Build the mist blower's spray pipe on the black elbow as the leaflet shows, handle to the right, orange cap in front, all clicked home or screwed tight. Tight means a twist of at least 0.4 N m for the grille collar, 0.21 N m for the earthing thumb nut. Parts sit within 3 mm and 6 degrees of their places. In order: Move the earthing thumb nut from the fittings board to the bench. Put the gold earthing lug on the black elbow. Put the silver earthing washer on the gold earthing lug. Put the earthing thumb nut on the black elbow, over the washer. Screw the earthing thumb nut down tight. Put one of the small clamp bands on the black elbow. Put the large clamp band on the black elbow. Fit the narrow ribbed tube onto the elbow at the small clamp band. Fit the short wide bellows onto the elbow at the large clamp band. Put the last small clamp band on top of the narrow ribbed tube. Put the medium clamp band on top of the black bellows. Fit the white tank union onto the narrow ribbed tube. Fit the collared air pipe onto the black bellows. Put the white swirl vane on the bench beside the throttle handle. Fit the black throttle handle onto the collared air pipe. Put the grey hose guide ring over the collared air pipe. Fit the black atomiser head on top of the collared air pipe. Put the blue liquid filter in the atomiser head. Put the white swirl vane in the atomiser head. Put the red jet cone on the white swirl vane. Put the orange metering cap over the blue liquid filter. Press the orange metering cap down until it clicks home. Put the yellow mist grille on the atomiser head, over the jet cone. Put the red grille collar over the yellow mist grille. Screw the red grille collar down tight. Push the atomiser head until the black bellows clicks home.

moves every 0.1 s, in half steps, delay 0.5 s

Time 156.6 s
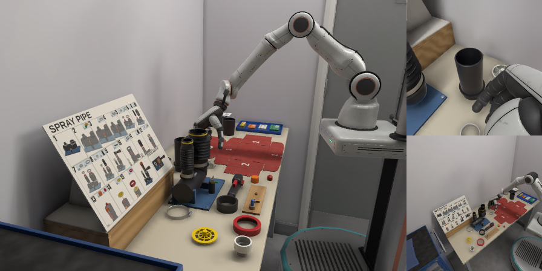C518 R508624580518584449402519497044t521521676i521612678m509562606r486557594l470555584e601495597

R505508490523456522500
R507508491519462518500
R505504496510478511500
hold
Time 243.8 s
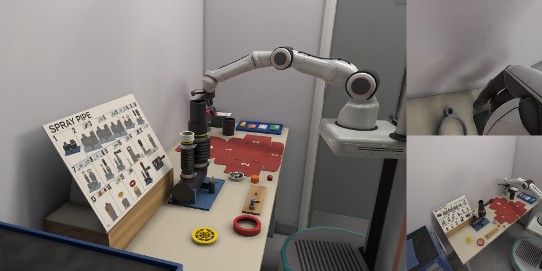C518 R506629714517598506462500593054t521515677i522618678m509562605r486557593l469556584e594531626

R502540499500506500500
R500540500503506501500
R502536499
R501532497
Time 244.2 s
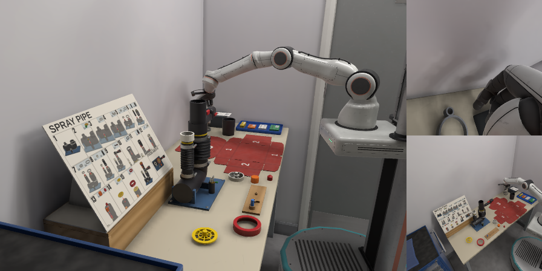C518 R506629714516598506462500593054t521515677i522618678m509562605r486557594l469556584e594531626

R502516499
R501504497
hold
hold
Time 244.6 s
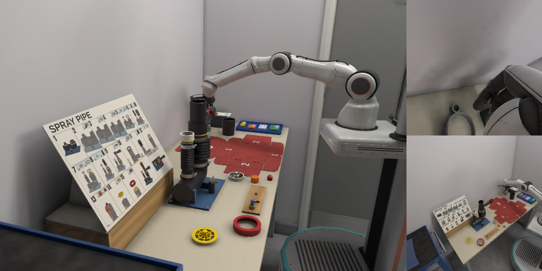C518 R506637714517598506466500594054t521515677i522618678m509562605r486557594l469556584e593538626

R503500497t500504500i500496500
R503498497t500505500i500495500
hold
R501498497t500505500i500495500
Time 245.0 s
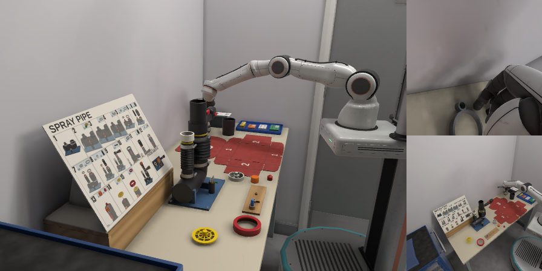C518 R506641714516598506467499594054t521514677i521618678m509562605r486557594l469556584e592541627

R497494486t500504500i500495500
R490492472t500504500i500495500
R485492459500500500500t500504500i500495500
R484496455t500499500i500499500
R486498461t501504499i501495499m500500499r500500499l501500499
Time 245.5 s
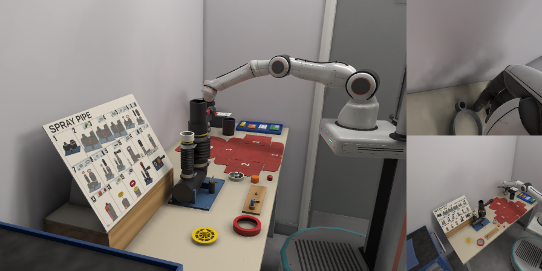C518 R506641714516598506467499594048t521518677i521614678m509562605r486557594l469556584e592540626

R488502468t501509499i501491499m500500495r500500496l501501496
R496502482t501513499i501488499
Ri501489499m500500495r500500496l501501496
Rt501514498i501487498m500500496r500500496l501501497
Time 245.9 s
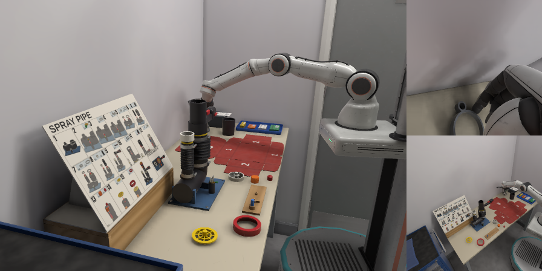C518 R503640708516598506467500594043t521521677i521609678m509562605r486557594l469556584e591538624

Ri501486498m500500496r500501496l501501497
Rm500500496r500501496l500501497
Rt501513499m501500496r500501496l500501497
Rm501500496r500501496l500501497
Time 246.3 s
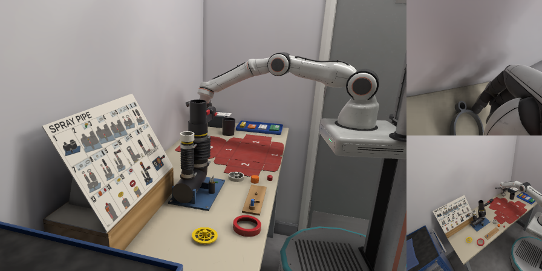C518 R501640703516598506467499594041t521523676i522608678m509562601r486557590l470556581e590537621

R504500499m500500496r500501496l500501497
hold
Rm500501497r499502498l500501498
hold
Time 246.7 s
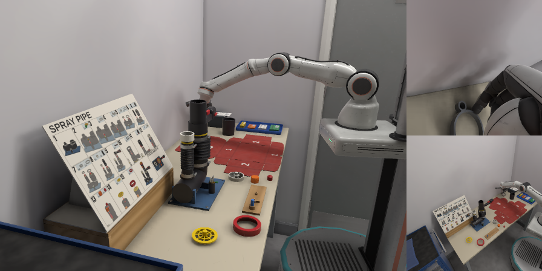C518 R501641703516598506467500594040t521523676i521608678m509562595r486557585l470558577e590537621

hold
Rt501507499i501493499
Rt499500500i500499500m500499501r500499500l500500501
Rt500499500i500501500
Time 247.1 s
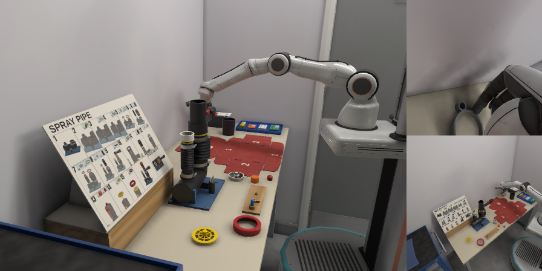C518 R501641703516598506467500594041t521523677i521608678m509563590r486559580l469560573e590537621

Rt500498500i500502500
Rt500498500i500502500
Rt500498500i500503500
Rt501493500i500510500m500500506r500499505l500499502
Rt500494500i500511500m500499509l501497506
Rt500496500i500510500m500499510r500499504l501498504
Rm499500508r500499508l501498507
R502488499498502501500t500501500m499501506
R502468499499506504500r500500506l501498504
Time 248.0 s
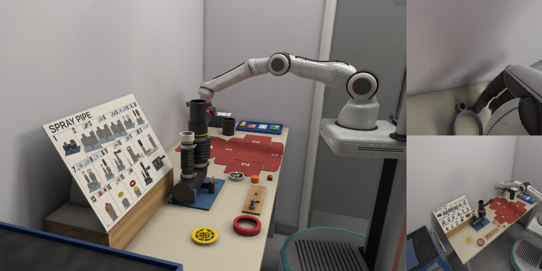C518 R501641703516598506467500594045t521520677i521610678m509562590r486559580l468560573e590537621

R502452499498514511500t501505500i501497500l501499502
R503450497496522518500t501509500i501491500m500500497r500501498l501500499
R504460499494526519500t500499500i500499500m500500501r500500501l500500501
R502470499495522517500i499500500
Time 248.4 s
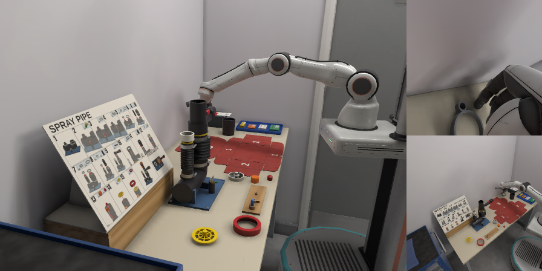C518 R501641703516598506467500594056t521514677i521622678m509561602r486557587l469557579e590537621

R502480499497514510500
hold
hold
R501498497500500500500
